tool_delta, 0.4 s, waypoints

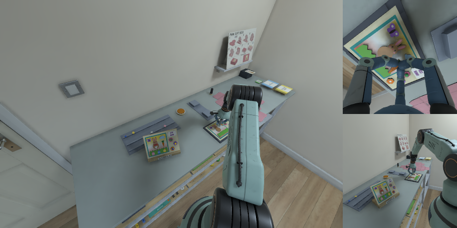R 369 728 669, -3 100 3, 44 -1 90, 4, tips 0 -13 133, 5 3 129, -9 8 132. Base. Camera 769, 0 68 73, 100 0 0

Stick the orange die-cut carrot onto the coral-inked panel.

R481510508500499500496t500504498i499500500m504495496 B500500500
